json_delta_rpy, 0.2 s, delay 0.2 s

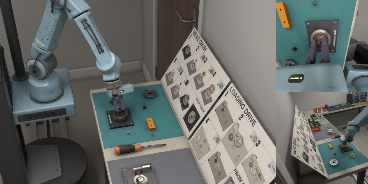R 346 -374 863, 8 -42 -90, -99 -15 -1, 14. Base. Camera 118 -1781 2006, 17 78 -60, 97 -23 -2

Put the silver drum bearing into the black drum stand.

{"arm": {"position": {"x": 0.0, "y": -0.1, "z": -4.6}, "grip": 0.00}}
